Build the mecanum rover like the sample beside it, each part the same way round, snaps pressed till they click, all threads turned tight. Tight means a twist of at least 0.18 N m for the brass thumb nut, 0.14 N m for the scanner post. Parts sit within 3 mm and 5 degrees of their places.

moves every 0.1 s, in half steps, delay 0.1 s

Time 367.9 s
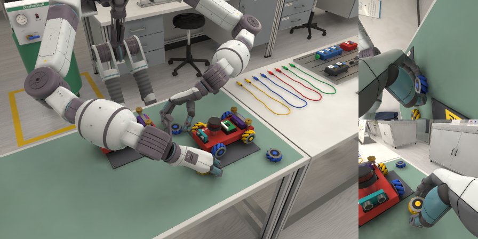C540 R517685415522586546591500458055t521517654i533591655m510594655e383631456 L492685468475570433594500465051t521479653i533407655m509409655e580637591

Rt500505500i500498500m499494500 Lt501492499i500505499m500503499
Rt500500499i500500499 Lt502472494i499514497m500510496
Rm500494500 Lt504455487i498522495m499518493
Rt501510499i500494499m500496499 Lt505452484i498524494m499521492
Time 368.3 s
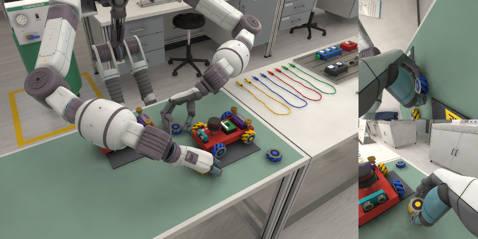C540 R517685415522586546591499458052t521518653i534590655m509591655e383631456 L492685468475570433594500465046t521477653i534408654m509412654e580637591

Rt502530495i499485498m499488496 Lt506452484i497526493m500521492
Rt504547487i498478495m499480492 Li497527493m500522492
Rt505550484i497475493m499477491
Rt505550483i497474492m499476490
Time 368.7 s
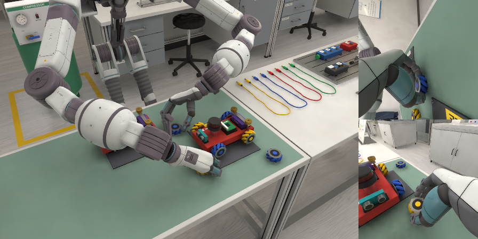C540 R517685415522586546591500458047t521522653i534588655m509590655e383631456 L492685468475570433594500465045t520476653i534409654m509412654e580637591

R500504500
hold
hold
hold
R500468500
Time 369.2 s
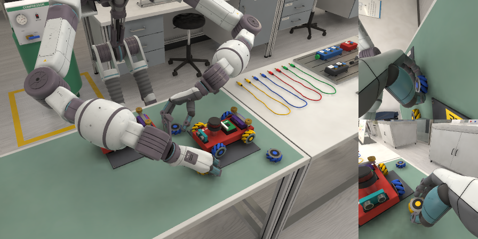C540 R517685415522586546591500458046t521522653i535588655m509590655e383631456 L492685468475570433594500465045t520476653i534409655m509413654e580637591

R498430502498500502500
R490396510484492503500
R475388521468484507500t505544486i496477493m499477491e455432477
R461384529454478507500t506548483i496475492m499474490e439424478
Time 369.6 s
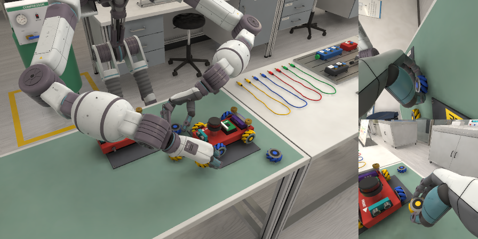C540 R515669416519590539592498461045t521523653i535587654m509591655e377622453 L492685468474570433594500465045t520476653i534409655m509413654e580637591

R447392536446474506500e426428486 Lt508453484
R428414548444472504500
R414436555444472502500
R400462561448476498500
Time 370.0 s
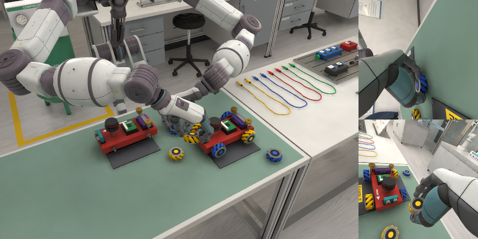C540 R502649423511599502598490481045t521523653i535587654m508591655e357609452 L492685468474570433594501465045t521476653i534409655m509413654e579637591

R394482563454478497500 L500496500
R390498565458478495500e364478550 L500466500
R390502565460478493500e362472562 L500430498
R388504564460478491500e360470576 L500398498
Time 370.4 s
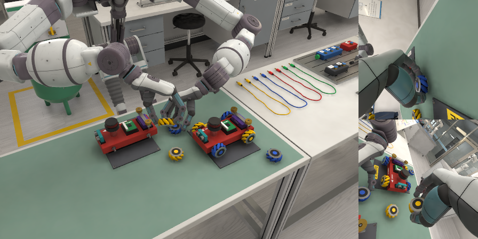C540 R479645435517594469599483502045t521523653i535587654m508591655e328605463 L492680468475570433594500465045t521476653i534409655m509413654e581634591

R388506563460480489500e361462588 L494386496504498498500
R388508562462480487500 L473400473524492497500
R392506559464480487500 L452422448542484495500
R417508541472484489500 L450456446542482495500
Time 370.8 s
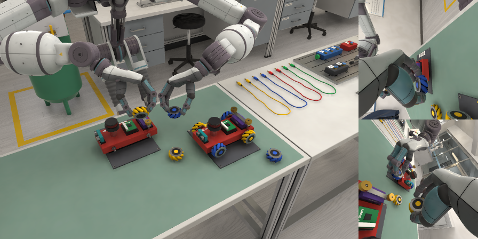C540 R456645448531578446595478522045t521523653i535587654m508591655e299595484 L489658465478578441595503469045t521476653i534409655m509413654e582622576

R445506526482490491500 L461484459532486497500
R461506521488492494500 L473498467526488499500t508452484e476476433
R463502523488492494500 L477498469526490499500
R459502521486494494500 L475496471524490499500
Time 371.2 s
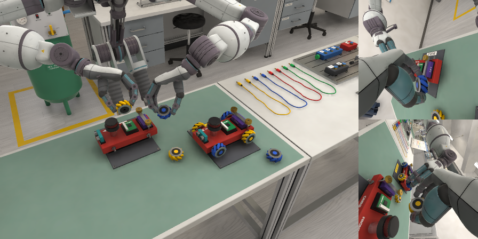C540 R445645454540568438591476533045t521523653i535587654m508591655e289585495 L481655457486590460598507480045t521476653i534409655m509413654e576616559

R461506519488494494500 L473496473522490501500
R470508515492494496500 L477498477518492501500
R478510511494496498500t506548484i495474492 L485500482516494501500
R482510511494498498500 L487500482514494502500
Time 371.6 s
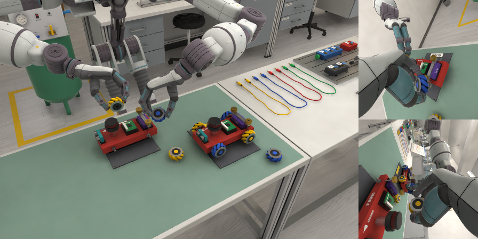C540 R437646457546561435589475539045t521523653i535587654m508591655e284579501 L475655452488596474599509488045t522476653i534408655m509412654e570614550

R480510511494496498500 L485500482514494502500
R478508511494496496500 L485500484514494502500
R476508511494496496500 L483498481514492502500
R476508511494496496500 L485498482512494500500
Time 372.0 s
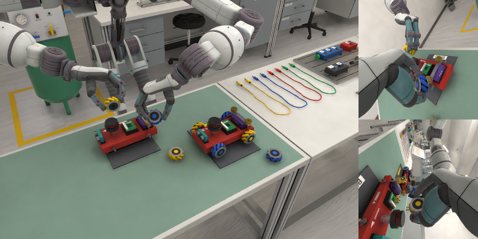C540 R433648460548557433587475542045t522523653i534587654m508591655e281578507 L472655449487598484599513493045t522476653i534408655m509412654e566614544

R478510511494496498500 L485500484514494500500
R478512511494498498500 L485500482516492503500
R478522513496498498500 L479500475520492505500
R474532513496496496500 L475500467524490505500
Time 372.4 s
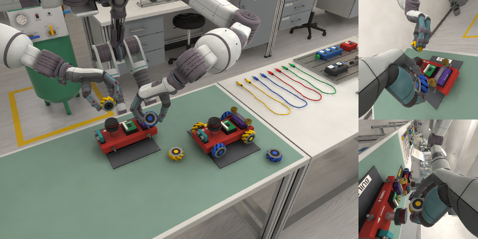C540 R428650462551553432586475545045t522523653i534587654m508591655e278578512 L469655445486599495599514500045t522476653i534408655m509412654e560613537

R472540513496496496500 L469500463528488507500
R472540515496496498500 L469500463528488507500
R469548517496498498500 L465502459532486509500
R463574521t504548484 L452502442546478515500
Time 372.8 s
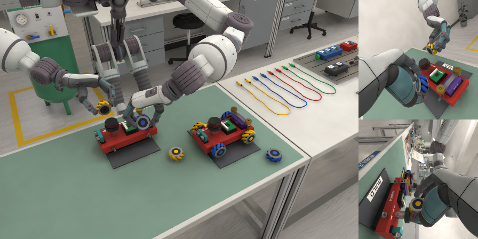C540 R422659465554549432584474548045t522523653i534587654m508591655e278577514 L462655438480597514598518512045t522476653i534408655m509412654e549613527

R463592519 L440508428555474524500
R476588505 L438520426555474526500
R490574494 L442534432549476526500e378514444
R498546494 L457562453535482521500e393506457
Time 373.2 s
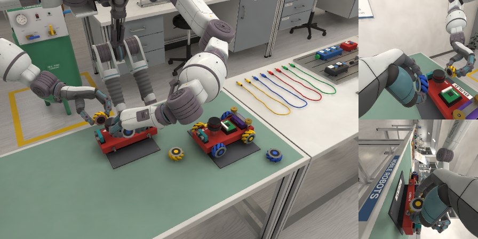C540 R416677468554548432584474548045t521523653i534587654m508591655e281581507 L449657425459579545589525537045t522476653i534408655m509412654e523616513

L475592473520488513500e403518471
R500500502 L488602494508492506500e426534488
L488592512e458540499
L494562512
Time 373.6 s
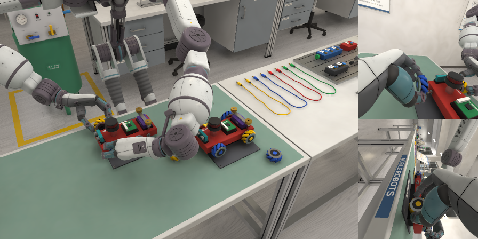C540 R416681467554549432584474548045t521523653i534587654m508591655e282582506 L443675421448568552583527548045t522476653i534408655m509412654e507622509

L498528506
hold
hold
hold
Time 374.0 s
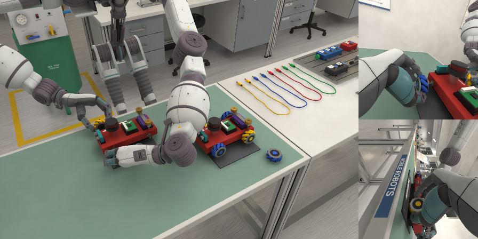C540 R416681467554549432584474548045t521523653i534587654m508591655e282582506 L442680422448568552583527548045t522476653i534408655m509412654e506623510

hold
R504502494500498500500 L498500504500498498500
R508504490500496500500 L494498510500496500500
R508504488500496502500 L496498512500496500500
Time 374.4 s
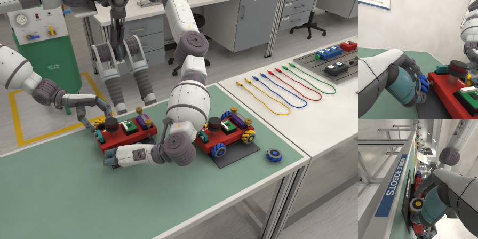C540 R417681466555549432583474549045t521523653i534587654m508591655e282583505 L442680423448569551583526549045t522476653i534408655m509412654e510624511

R506502490 L496498512
R504500490 L494498512
R504500490 L492500512
R506498488 L492500514t509453483i496528492
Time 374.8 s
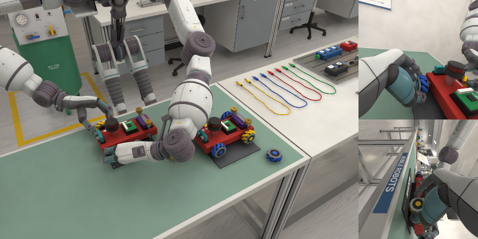C540 R418681464555549433583475550045t521523653i534587654m508591655e283583503 L441680425448569550583526550045t521476653i534408655m509412654e516626514

R506498488 L491500516
R504498492 L494500514
hold
L494500510502502502500
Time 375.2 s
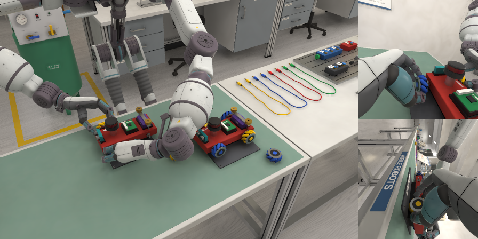C540 R419681463555550433583475550045t521523653i534587654m508591655e284584503 L440680426448569550582526551045t521475653i533408655m508412654e518626515

Ri496473491m501475490
hold
R502500500 L498498498
R504500504 L498498492
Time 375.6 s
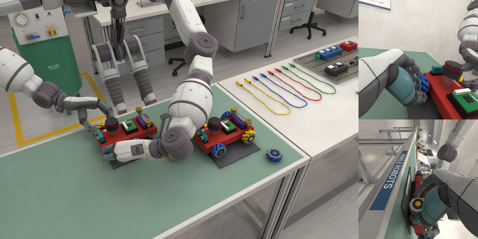C540 R419681463555550433583475550045t521523653i535586654m510591655e284584503 L439680427448569550582526550045t523476653i533408655m508413654e517627515

R502502502 L498494494
R500504500 L502492498
R496504500 L506494500t505452483m500520492
R494502498 L508496502
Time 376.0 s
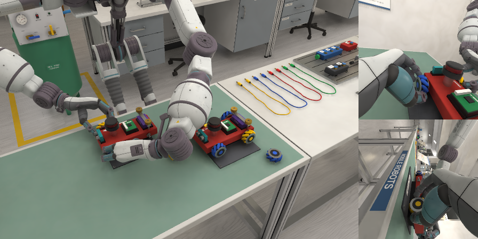C540 R419682463555549433583475550045t520523653i535586654m510591655e284584502 L440680427448569551583526550045t524476653i533408655m508413654e517626515

R494498498 L506502502
R494494498 L506504502
R498492500 L500504500
R502492504 L498504498
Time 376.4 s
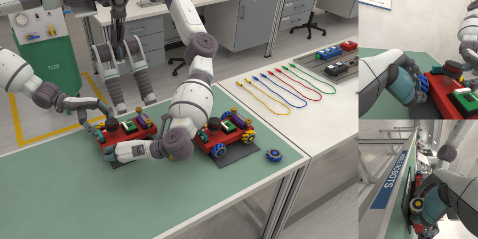C540 R419681462555550433583475550045t521523653i535586654m510591655e284584503 L440680426447568550582526550045t523476653i533408655m508413655e517627515

R504496504 L494500498
R504500504 L494498498
R504500500 L496496500
R502500496 L498496504
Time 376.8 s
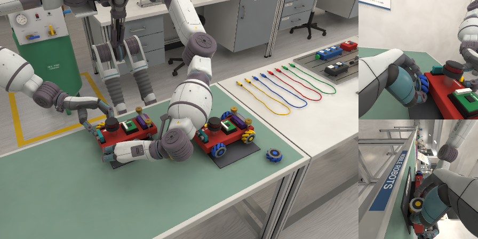C540 R419681463555550433583475550045t521523653i535586654m510591655e284584503 L439680427448568551583526550045t523476653i534408655m509413654e516627514

R500500496 Lt505453483
hold
hold
R504500492 L498500508
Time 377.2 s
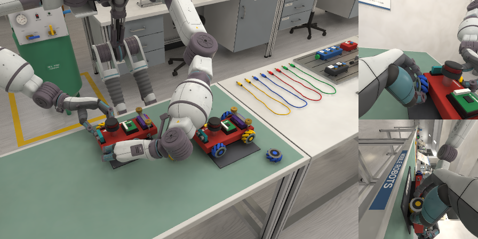C540 R419681462555550433583475550045t521523653i535586654m510591655e284584503 L439680427448569551583526550045t522476653i534408655m508413655e517627515

R508500486t506548484i495473491m499475491 L494500514
R511502480 L489502520
R515502472 L485502526
Rt505549483i496476493m498475491 L483504525t507453484i498526493m500522491
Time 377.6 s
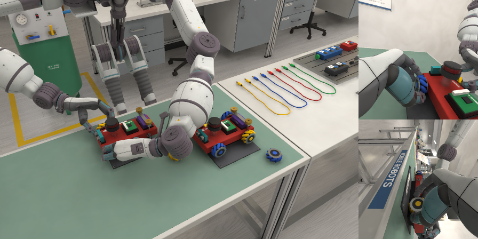C540 R420681462556550434583475550045t521522653i535586654m510591655e284584502 L439680428447569549582526552044t518475652i533408655m507412654e521627516

hold
hold
hold
R504500490 L494504504
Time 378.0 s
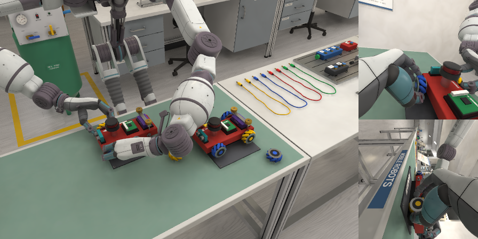C540 R420681462556550434583475550045t522523653i535586654m509591655e284584502 L439680428446569549581526552044t516474652i532408655m507411654e522627517

R496498504 L500504490
R496500506498502498500 L502502490
hold
L506498496
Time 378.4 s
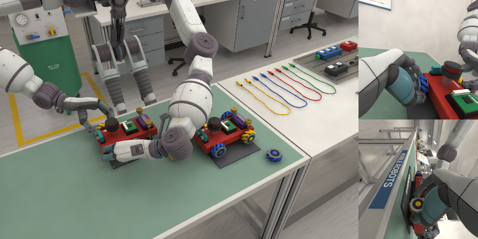C540 R420681462556549433583475550045t521523653i535586654m508591655e284584502 L439680427447568551582527550044t520475653i534408655m508412654e518627515

hold
Rt504537490i497482495m500480493 Lt503464490i498520496m500517494
Rt501513498i499494499m500493498 Lt501487498i499507499m500506498
R496500502t500499500i500501500m500501500 L504498498t500501500i500499500m500499500
R498500500
Ri500501500 L502500500m500499500
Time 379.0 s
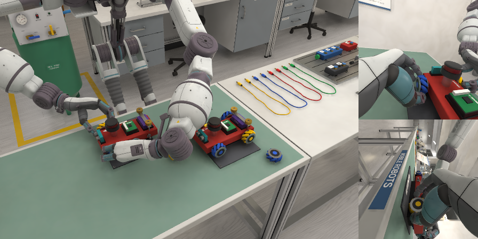C540 R420681462556549433583474550049t521521653i535588654m508593656e284584502 L439680427447568551582526550048t520477653i535406655m508411654e518627515

R500500498t500500499m500500499 L500500502t500501500i499500500m500499500
R498494500t500498500i500503500m500502500 L500496500t500503500i500498500m500497500
R490470516t500495500i499507500m500506500 L510470484t500507500i499494500m500492500
R485438532t501494500i498512500m500509499 L527440469500498500500t501508500i500490499m501488500
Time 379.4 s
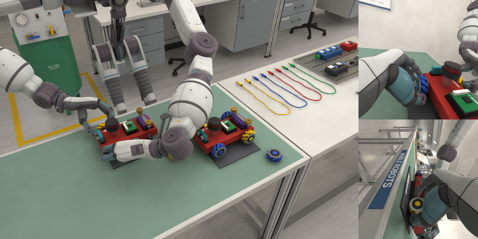C540 R419679463556549433583475550054t521519653i535592655m508595655e283582504 L440678426447568551582526550054t520480653i534403655m508407654e517626514

R495410528502500502500t501493500i499512500m500510499e462458567 L553422472500486498500t501508500i500490499m501488500
R512396514502500504500t501493500i499511500m500510499 L577426484502474496500t501508500i500490500m501490500
R532406497502500504500t500492500i500509500m501510500 L588440497502470496500t501509500i500490500m500490500
R544428485504502506500t500492500i500508500m501508500 L584454505502470498500t500508500
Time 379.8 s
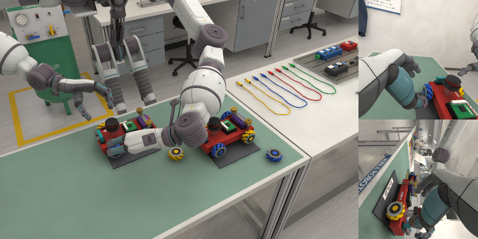C540 R420659467554551433584476549076t522510653i534606655m509608654e277575516 L454662421442569543575524562077t521490653i534390655m509393655e534618519

R545442475504502506500m500504500 L572468506502470500500i500497500m500495500
R531462481502502504500e508510486 L548476504502478500500t500503500
R518484491502500502500 L526484503502488500500i500502500
R514494494 L514490502502494500500
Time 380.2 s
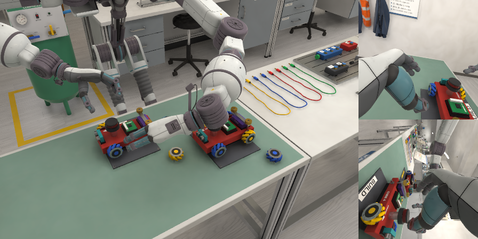C540 R427650463551555434585478548086t521505653i534611655m509612654e278577513 L465657422436569534564522574087t521495653i534387655m509389655e549616528

R514494492 L516494502502494500500
R516494491502502502500 L518492501500494500500
R518494493502502504500 L520492501500494500500
R518496495 L518492503500494500500
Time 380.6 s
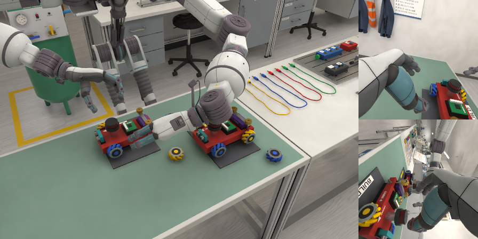C540 R431649461551556435585478548086t521505653i534611655m509612654e280577509 L469655422435569532560522577086t521496653i534388654m509389655e553615531

R516496495500502504500 L516492503500494498500
R514494492500502504500 L516492503500492498500
R516492493502502504500 L516492503502492500500
R518494493 L516492503502494500500
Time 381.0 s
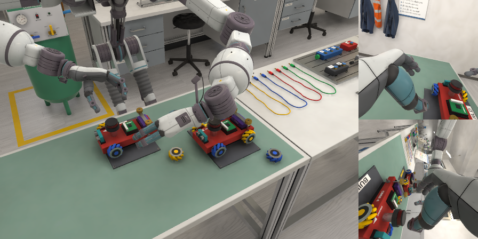C540 R433648460549558435586480547086t521505653i534611655m509612654e283575504 L472653423434569528556521580087t521496653i534388654m509389655e557613534

R520494491 L518492501500494500500
R518494491500502502500 L518492501500494500500
R520494491502502504500 L520492503500492500500
R524496491 L524490503500490498500
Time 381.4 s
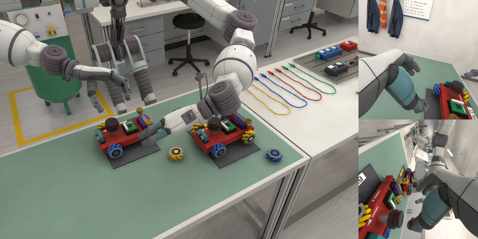C540 R437647458547559435587481546086t521505653i534611655m509612654e286576500 L476651423433569525552521583087t521496653i534388654m509389655e560612537

R526498487502500504500 L528492503502490498500
R526498487 L526492503502490500500
R526498489502500504500e512556486 L524492503502488500500
R526498489e514550484 L526492503500488500500
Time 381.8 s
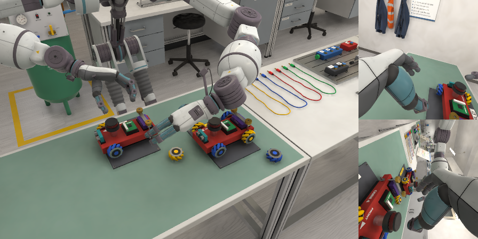C540 R442647456546561436587483545086t522505653i534611655m509612654e288586497 L482650423431570521545519587087t521496653i534388654m509389655e565610541

R528494487502502504500e519548481 L526490505500490500500
R528498487502502504500e519544481 L528490503502490500500
R528502487502500504500e521546481 L530492503502488498500
R549500476504502508500e545578463 L556492504502478498500
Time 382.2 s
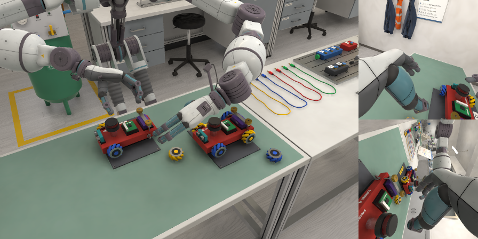C540 R448647453544563436588485545086t521505653i534611655m509612654e292596493 L488648424430570516538518591087t521496653i534388654m509389655e570608546

R575498464508504512500 L584490509504466498500e554460560
R597498459508504514500 L606492511506458500500e562424566
R605502455508504514500 L614496514506456500500e558396564
R606510453508504514500 L618498512506454498500e546382557
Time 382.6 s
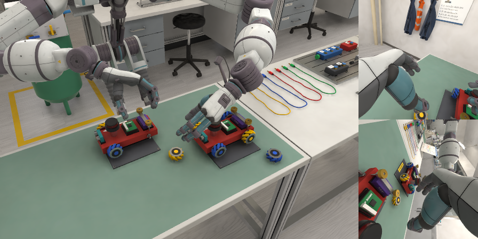C540 R467647445536571439590491542086t522505653i534611655m509612654e313620479 L508646425428570498511514598087t521496653i534388654m509389655e582593559

R601530455508504514500 L618500514506452498500e532378549
R591552459506504514500e623570460 L618502514506450500500e519382541
R577576464506504512500e603568481 L620512514508450500500e509398530
R561588472504504508500e576558494 L618524514508452500500e503422520
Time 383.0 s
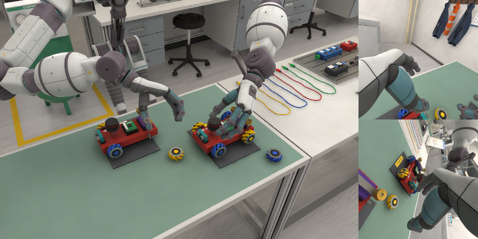C540 R486658436527577443592498540086t522505653i534611655m509612654e339635469 L534647427433570475475509596087t521496653i534388654m509389655e587570568

R543586479502504506500 L614532512506452500500e500444512
R524568487 L608546509506454500500e500470510
R508534492 L602554509506456500500e504502508
R500510498500500500500 L598562509506458502500e508528510
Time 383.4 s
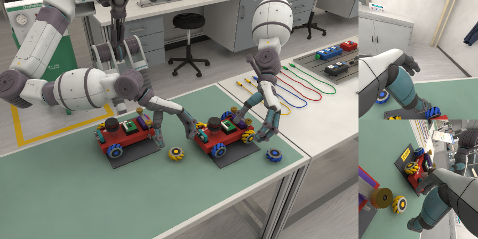C540 R493671433524579443592500539086t522505653i534611655m509612654e347641470 L559656428443570457443505582087t521496653i534388654m509389655e588564572

R498500500 L598564509504458502500e511548516
L594560507504460502500e513562522
L580556507504464502500e511568520
L558538502502474502500e507554516
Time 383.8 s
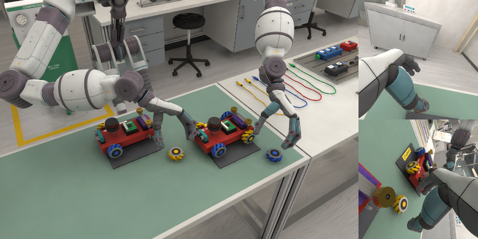C540 R493671433524579443592500539086t522505653i534611655m509612654e347641470 L580669430456570444421500562087t521496653i534388654m509389655e591576576

L524518499500488500500
L502504498
hold
hold
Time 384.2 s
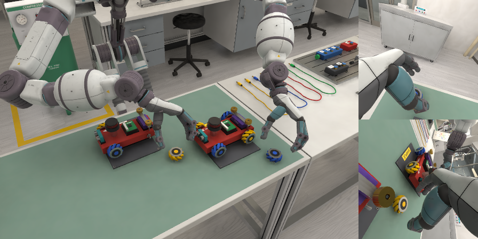C540 R493671433524579443592500539086t522505653i534611655m509612654e347641470 L583671430459570442418500557087t521496653i534389654m509389655e591579577

hold
hold
L498500498
hold
hold
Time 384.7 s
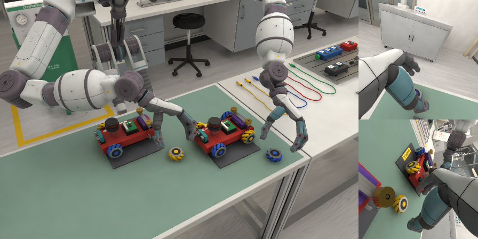C540 R493671433524579443592500539086t522505653i534611655m509612654e347641470 L583671430459570442418500558087t521496653i534389654m509389655e591580577

hold
R498522500t500505500i500497500m500497500 L500520500t500496500i500504500m500503500
R498544500t500506500i500495500m500495500 L498542500t500494500i500506500m500505500e500552506
R498554500t500506500i500495500 L498556502t500494500
